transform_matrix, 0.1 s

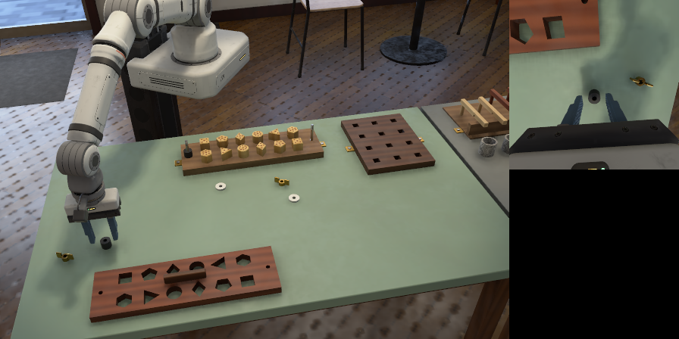R 183 -701 818, 0 0 -100, -84 -55 0, 42. Base. Camera 863 -1296 1642, -34 71 -62, 92 40 -4
matrix: 0.548 -0.836 0.002 0.183 -0.836 -0.548 -0.002 -0.701 0.003 -0.001 -1.000 0.818; gripper: 0.042
base: 0.000 0.000 0.000

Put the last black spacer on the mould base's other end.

matrix: 0.548 -0.836 0.002 0.182 -0.836 -0.548 0.000 -0.701 0.001 -0.001 -1.000 0.799
